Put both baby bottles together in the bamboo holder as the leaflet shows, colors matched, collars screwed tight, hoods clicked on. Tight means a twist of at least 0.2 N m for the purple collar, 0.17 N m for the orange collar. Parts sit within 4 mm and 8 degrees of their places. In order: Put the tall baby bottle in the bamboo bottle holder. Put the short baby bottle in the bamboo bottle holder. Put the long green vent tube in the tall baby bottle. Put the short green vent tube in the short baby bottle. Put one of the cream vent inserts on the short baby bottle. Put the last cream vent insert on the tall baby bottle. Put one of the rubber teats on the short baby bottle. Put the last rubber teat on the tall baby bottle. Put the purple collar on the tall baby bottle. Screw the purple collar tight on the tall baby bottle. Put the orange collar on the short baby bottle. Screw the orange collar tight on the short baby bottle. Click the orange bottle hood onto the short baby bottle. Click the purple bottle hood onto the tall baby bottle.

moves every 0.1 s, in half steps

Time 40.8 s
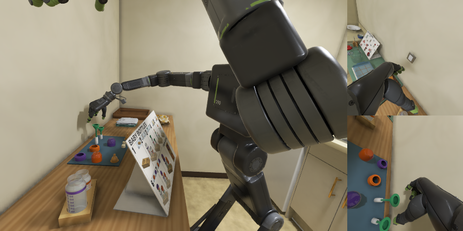C515 R389579484468592520447500415053t515498625i515591626m506543574r490540566l479539560e487512519 L456474327430558541542489590096t515512623i521394624m504394625r487393622l472396602e535507297

R502512498t500509499i500493499
R502516498t500511500i500490500
R504520498t500502500i500498500
R504522498t500507500i500494500m500500498r500500498l500500499
R502520500t500503500i500498500m500501500r500499500l500501500
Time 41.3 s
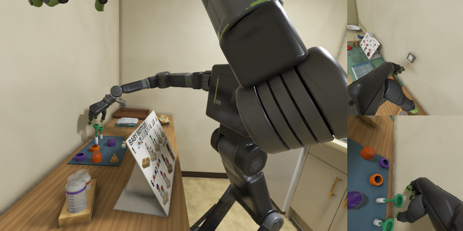C515 R389583483468592520447500415040t515509625i515584626m506543574r490540566l479539560e486514518 L456474327430558541542489590096t515512623i521394624m504394625r487393622l472396602e535507297

R502518500l500500501
Rt500502500i500497500m500500501r500500501l500500501
R504502498t500507499i500491499m500500498r500501498l500500498
Rt500501500i500499500m500499500r500501500l500500499
Ri500503500
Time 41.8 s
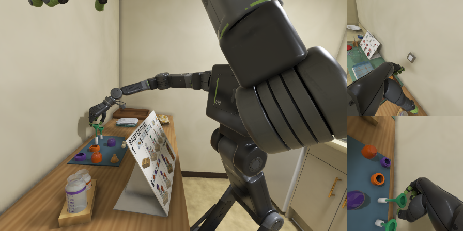C515 R389587483467592520447500415028t515516624i515575625m506544573r490540565l478539559e486516517 L456474327430558541542489590096t515512623i521394624m504394625r487393622l472396602e535507297

Rm500500501r500500501
Rl501500501
Rt500505500i500495500
R502498498500498500500t500506500
Ri500495500
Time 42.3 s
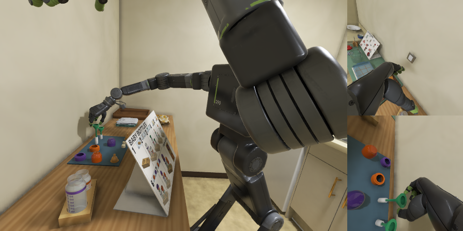C515 R389587483467592520448500415026t515518625i515575626m506543574r490540566l479539560e486516517 L456474327430558541542489590096t515512623i521394624m504394625r487393622l472396602e535507297

R502496498500496500500t500504500i500495500
R504496500500496500500t500504500i500495500
R504496500500496500500t500501500i500498500
R502496500500496500500t500502499i500497499m500500499r500500499l500500499
Rm500500498r500500498l500500498
